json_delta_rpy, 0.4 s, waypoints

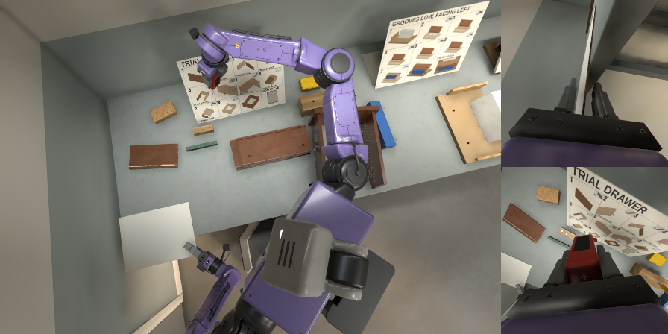R 594 -315 1179, 21 -2 -98, -7 -100 1, 46. L 380 225 820, 100 0 0, 0 0 -100, 31. Base. Camera 181 37 2008, 15 -19 -97, -82 -57 -1

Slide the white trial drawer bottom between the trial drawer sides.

{"right": {"position": {"x": 0.0, "y": 0.1, "z": 1.0}, "rotation": {"roll": -0.1, "pitch": -0.1, "yaw": 0.0}, "grip": 0.39}, "left": {"position": {"x": 0.3, "y": -0.2, "z": -0.2}, "rotation": {"roll": 0.0, "pitch": 0.0, "yaw": 0.5}, "grip": 0.00}}
